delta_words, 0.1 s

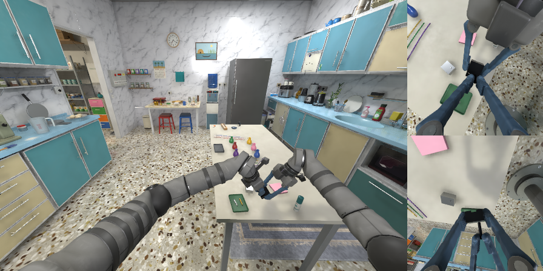R 316 550 513, -42 90 12, 16 20 -97, 39. L 274 521 493, 49 83 26, 34 9 -94, 6. Camera 1461, 0 41 91, 100 0 0

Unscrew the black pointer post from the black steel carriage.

R right 0 tipaway 0 close 10 L up 1 near 1 tipright 1 open 12
